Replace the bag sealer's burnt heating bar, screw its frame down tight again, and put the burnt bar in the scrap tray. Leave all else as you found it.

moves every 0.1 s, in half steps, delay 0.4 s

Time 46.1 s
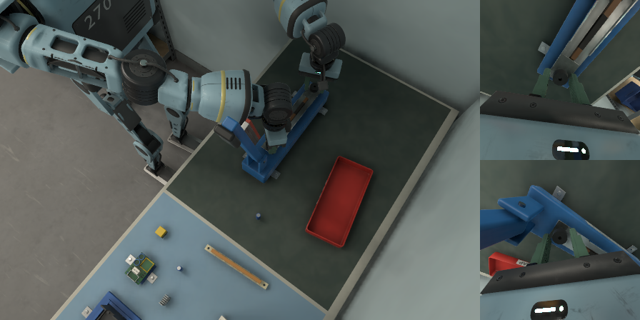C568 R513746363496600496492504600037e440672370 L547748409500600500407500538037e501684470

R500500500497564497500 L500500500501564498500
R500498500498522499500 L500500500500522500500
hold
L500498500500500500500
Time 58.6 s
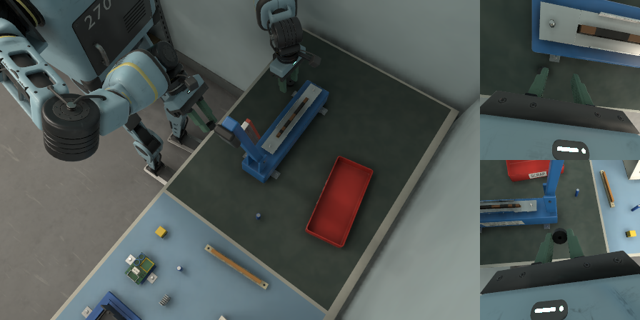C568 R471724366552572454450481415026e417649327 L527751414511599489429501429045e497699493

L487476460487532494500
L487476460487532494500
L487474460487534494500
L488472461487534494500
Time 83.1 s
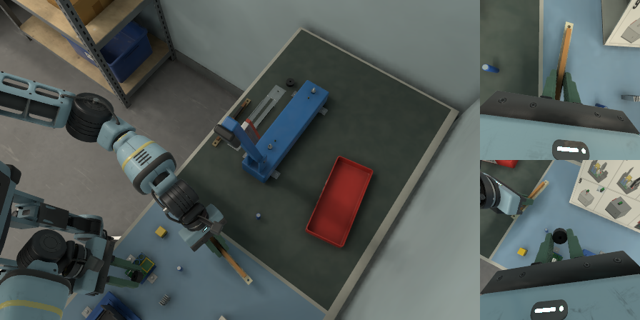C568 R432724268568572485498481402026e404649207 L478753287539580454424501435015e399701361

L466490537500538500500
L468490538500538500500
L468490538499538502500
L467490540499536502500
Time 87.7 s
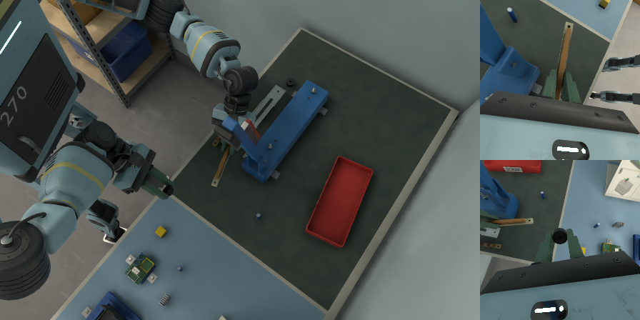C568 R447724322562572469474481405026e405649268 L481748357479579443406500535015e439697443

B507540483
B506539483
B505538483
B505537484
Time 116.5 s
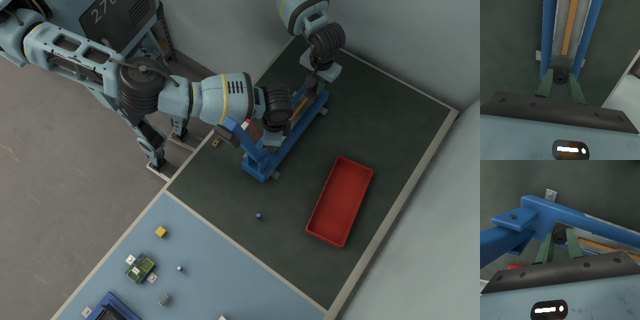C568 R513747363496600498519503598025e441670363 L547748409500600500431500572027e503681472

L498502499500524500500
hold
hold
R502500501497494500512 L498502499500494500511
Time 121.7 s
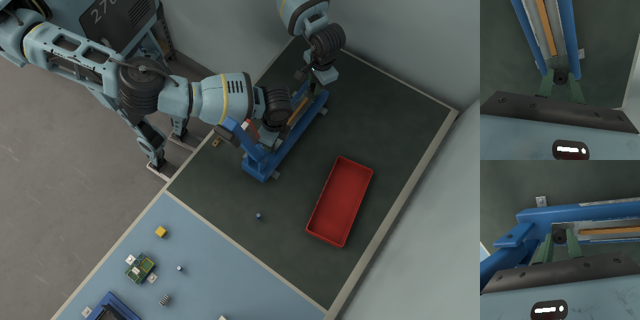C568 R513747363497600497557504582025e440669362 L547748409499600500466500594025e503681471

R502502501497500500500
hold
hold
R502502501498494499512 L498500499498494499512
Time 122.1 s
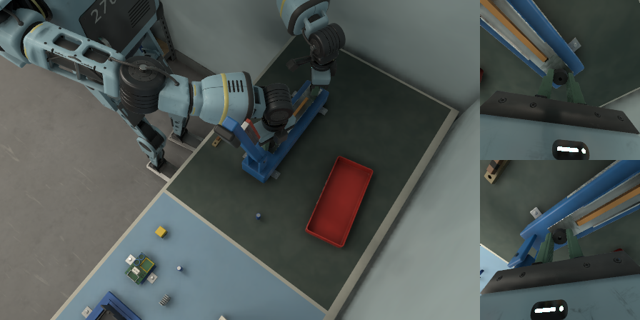C568 R513747363496600497583505555025e441669363 L547748409500600500504500600025e503680471

R502502501499482502500 L498500499498482499500
R500500500500446503500 L498500499497446500500
R500500500502410504500 L498500499497410500500
R500500497502394504500 L498500499499392502500e496512502
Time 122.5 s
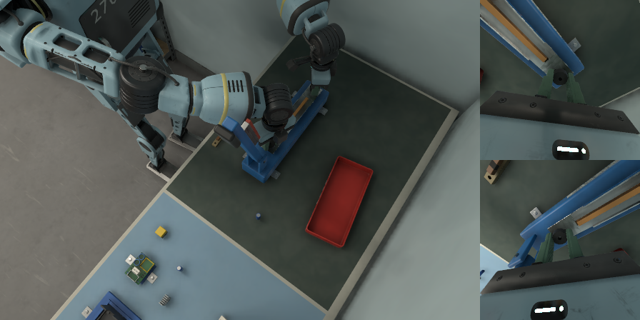C568 R513747363496600497584505555025e441669363 L547748409500600500504500600025e503680471

R499500502503390505500 L498500499499390502500
R498500499503390505500 L500500500500390500500
R500498500503392505500 L500498500498390499500
R500500500503390505500 L500502500497390500500
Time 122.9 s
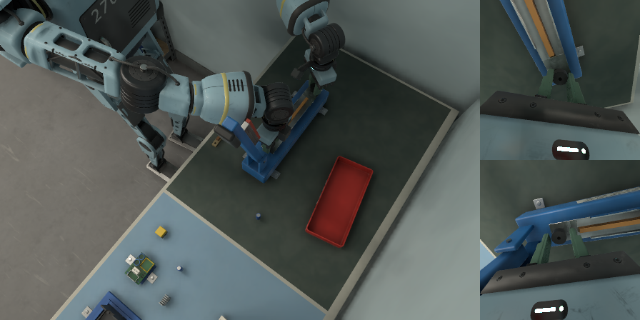C568 R513747363497600496539505592037e441669363 L546748409500600500448500585036e503681471

R500502500505390507500 L500502503499390502500
R500502500503390505500 L500500500500392500500
R500500500503390505500 L500500500500392500500e492510494
R500500497503392505500 L498500499499390502500
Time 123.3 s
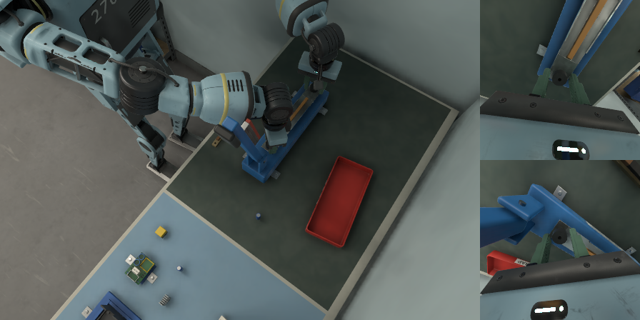C568 R513747363497600496469503595037e441669362 L546748409500600500404500529037e503682472

R499500502503392505500 L500500500499390502500
R499502502503390505500 L500502500500390500500
R501500498503390505500 L500500500500390500500
R501500498503390505500 L500500500499390502500
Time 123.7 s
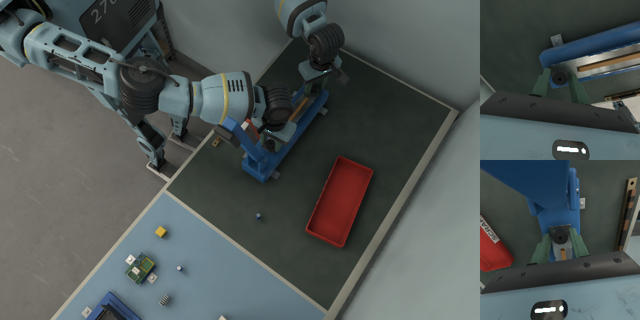C568 R513747363497600496405498532037e441670363 L546748409500600499419500441037e501684471

R500500500505390507500 L502502501499390502500
R500500500505392507500 L500502500499392502500e491514492
R499500502503398505500 L498500499502398501500
R499500502500436503500 L498500499502436501500
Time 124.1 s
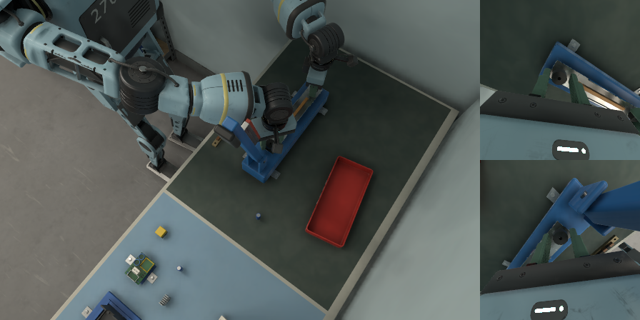C568 R513747363497600496413495452037e440670363 L547748409500600500489500401037e500686471

R501498498500478500500 L500500500500478500500
hold
hold
R500502500500506500463 L500500500500506500463
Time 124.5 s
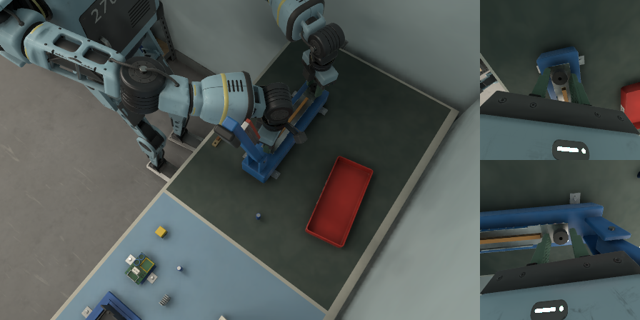C568 R513747363496600496460495408037e441670363 L546748409500600500552500414037e499687469

R500500500500516500500 L500500500500516500500
R499500502498552499500 L500500500500552500500
R500500503497590495500 L502500501501590498500
R500500503497606495500 L502500501501606498500
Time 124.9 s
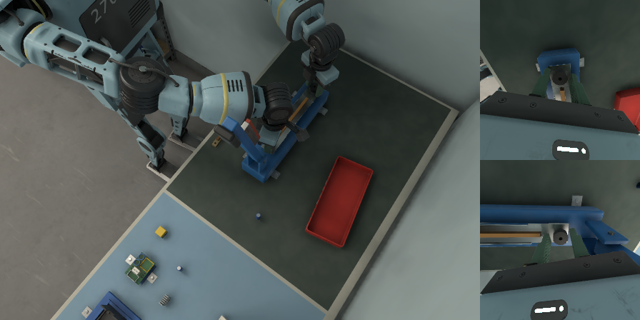C568 R513747363497600496464495407037e440670363 L546748409500600500555500416037e499688469

R500500503497610495500 L501500498500610500500
R500500503495610496500 L501498498500610500500
R500500503497608495500 L501500498500610497500
R500500503497608495500 L501498498500610497500
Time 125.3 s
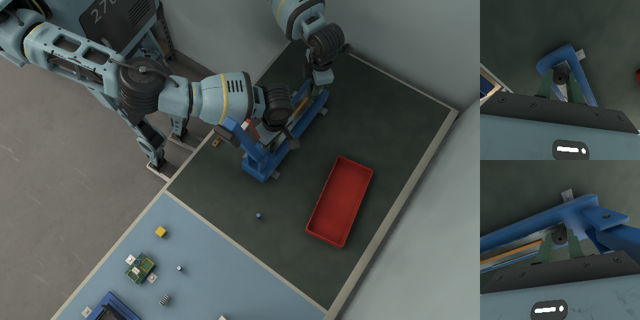C568 R513747363497600496425495434026e440670363 L546748409500600500510500401026e500687470

R502500501497610495500 L501498498500610500500
R502500501497610495500 L501498498500610500500
R502500501495610493500 L500498497500610497500
R502500501495610493500 L500498497500610497500
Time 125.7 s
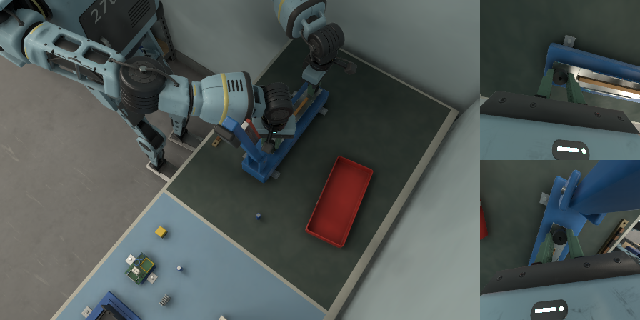C568 R513747363496600496402497520026e441670363 L546748409500600500426500432026e501684471

R502502501495610493500 L500498497501610498500e501498498
R502502501494608492500 L500498497501610498500
R502502501492608494500 L498498496501610498500
R502502501494610495500 L498498496498610499500
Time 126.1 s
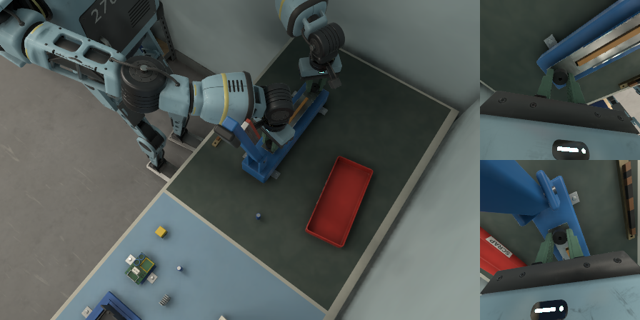C568 R513747363495600496440500580025e441670364 L547748409500600500400500498026e502683472

R502502501494610495500 L497498497498610499500
R502502501494608495500 L497498497500610500500
R502502501494602495500e503492505 L497498497500602500500
R502502501494564498500 L498498499500564500500
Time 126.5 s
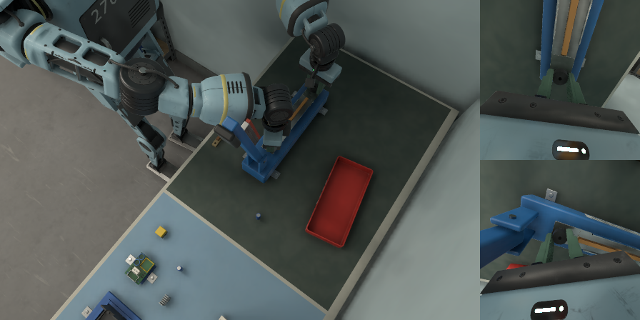C568 R513747363496600497519503598025e440670362 L547748409500600500431500572026e503682472

R502502501497522500500 L498498499500524500500
hold
hold
R502500501500494500512 L498498499500494500512
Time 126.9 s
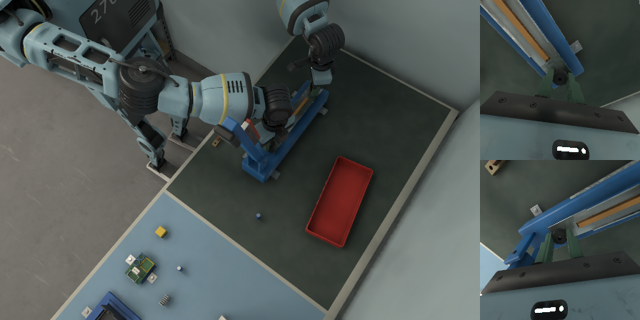C568 R513747363497600497581505558025e441670362 L547748409500600500499500600025e503680472

R502500501500482500500 L498498499500482500500
R502502501500446503500 L502500501500446500500
R500502500501410506500 L500502503499410502500
R498500499503394505500 L499502502499394502500
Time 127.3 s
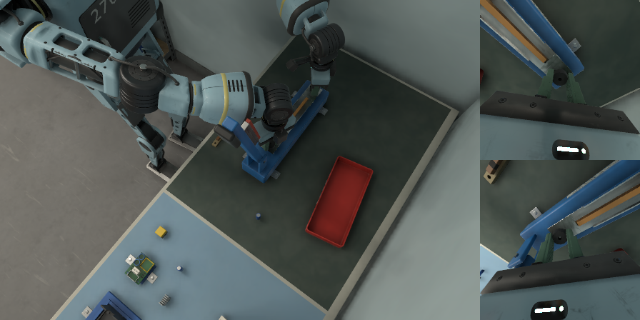C568 R513747363497600496583505556028e441669363 L546748409500600500503500600034e503680472

R498500499503392505500 L500500500500390500500
R500500497503390505500 L501500498500390500500e494512498
R500500500503390505500 L500500500500390500500
R500500500503390505500 L499502502499390502500
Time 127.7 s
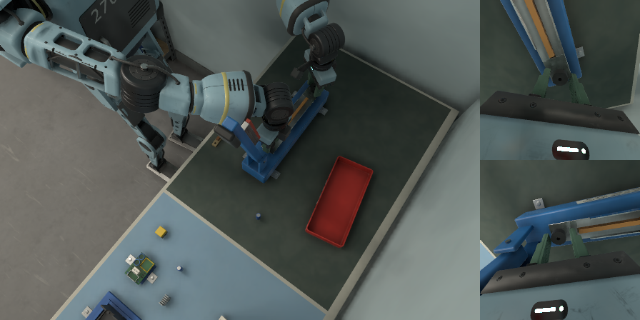C568 R513747364497600496549505587037e441669364 L546748409500600500457500590037e503680472

R500498500503390505500 L500500500499392502500
R500500500505392507500 L500500500500392500500
R500502500505392507500 L501500498500390500500
R500502500503390505500 L500500500499390502500
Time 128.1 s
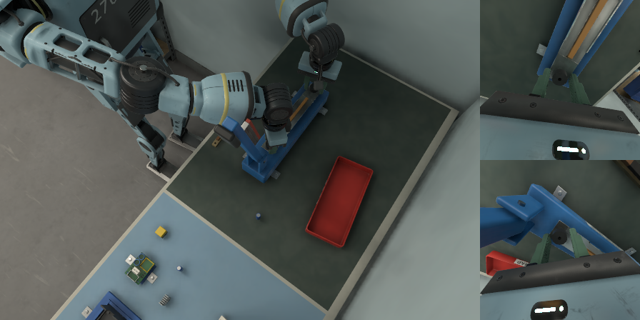C568 R513747363497600496469503595037e441670363 L546748409500600500404500529037e502682472

R500500500503390505500 L500500500499390502500
R500498500503390505500 L500500500500390500500e491514495
R500500500503390505500 L500500500500390500500
R498500499503390505500 L500502500500390500500
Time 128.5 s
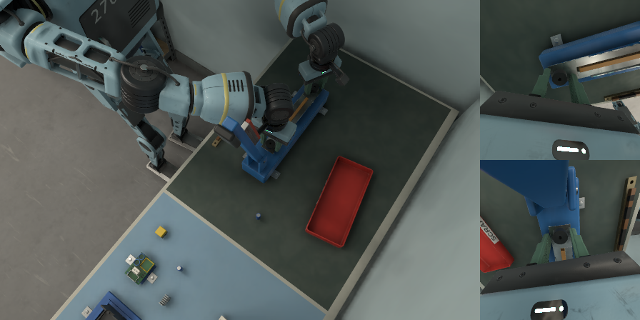C568 R513747363496600496409498542037e441670364 L547748409500600500413500450037e502684471

R500500500503390505500 L500500500500392500500
R500500500503392505500 L498500499499392502500
R500500500503398505500 L500500500499398502500
R500500500502436504500 L500500500500436500500
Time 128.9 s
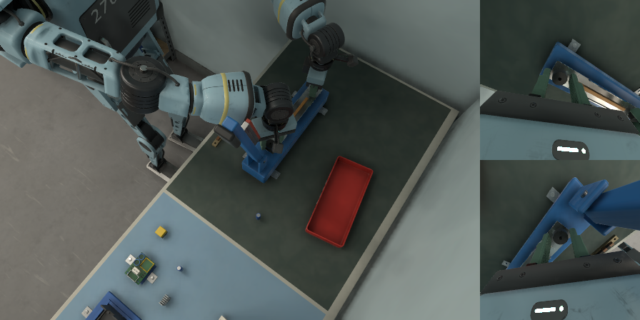C568 R513747363496600496408495461037e441670363 L547748409500600500479500402037e500686471

R500500500502478501500 L500500500500476500500
hold
hold
R500500500500506500463 L500500500500506500463
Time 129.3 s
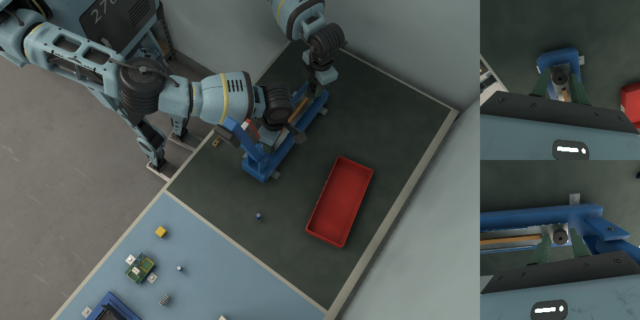C568 R513747363497600495460494408037e441670363 L547748409500600500551500414037e499687470

R500500500500516500500 L500500500500518500500
R502500501497552497500 L500500500500554500500
R502500501497590495500 L500500500501590498500
R502500501497606495500 L500500500501606498500
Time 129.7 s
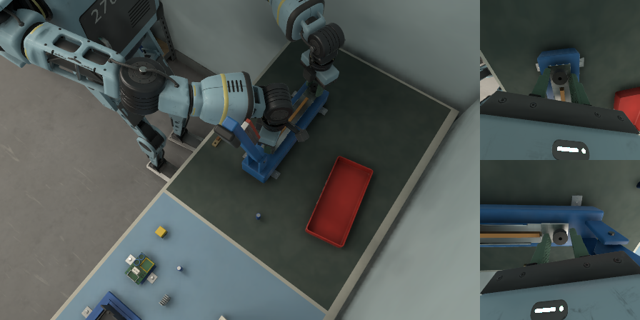C568 R513747363497600496463495407037e440670363 L546748409500600500555499416037e499688470

R502500501497610495500 L501500498501608498500
R502500501497610495500 L501500498501610498500
R502500501497608495500 L501500498501610498500
R502500501497608495500 L501500498501610498500e502498501
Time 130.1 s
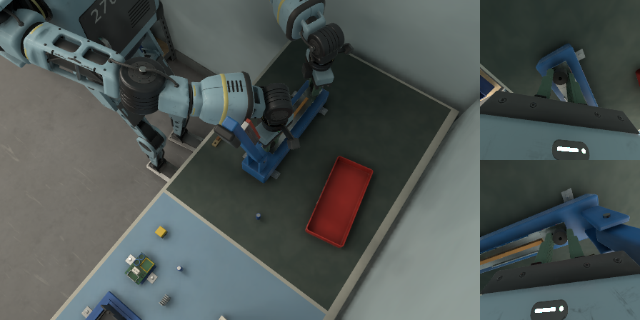C568 R513747363497600496425495434027e440670363 L546748409500600500510500400026e500687470

R502500501495610493500 L501500498501610498500
R502500501495610493500 L501500498501610498500
R502500501495610493500 L500500497498610499500
R502500501495610493500 L500500497498610499500
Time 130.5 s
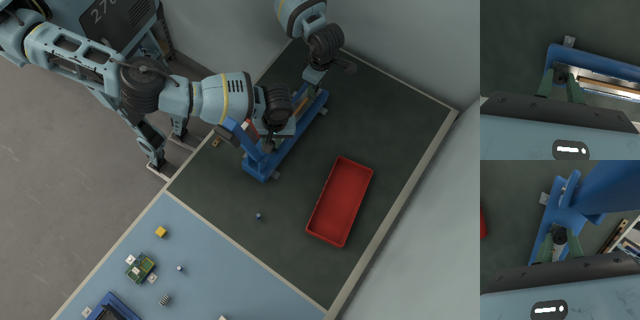C568 R513747363496600496401496510026e441670363 L546748409500600500434500425026e501684471

R502502501495610493500 L500500497500610497500
R502502501495608493500 L500500497500610497500
R502502501494608495500 L500500497500610500500
R502502501494610495500 L500500497500610500500
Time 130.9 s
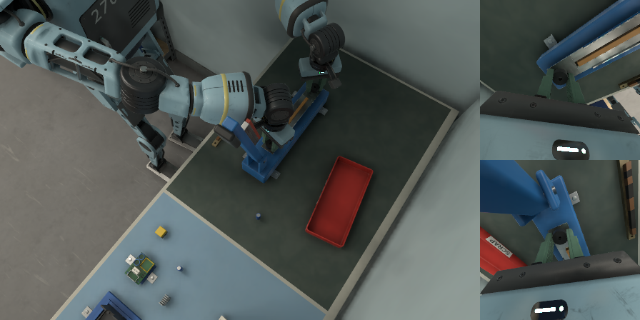C568 R513747363496600496441500580026e441670363 L547748409500600500400500498026e502683472

R502502501493610496500 L498500499500610500500
R502502501493608496500 L497500497500610500500
R502502501493602496500 L497500497501602498500
R502502501495564496500 L497500497500564500500
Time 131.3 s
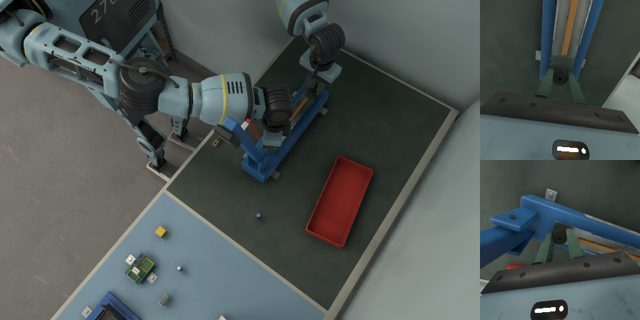C568 R513747363496600498519503598026e441670363 L547748409500600500431500572026e503681472

R502502501498522499500 L498500499500524500500
hold
hold
R502500501500494500512 L498500499499494502512
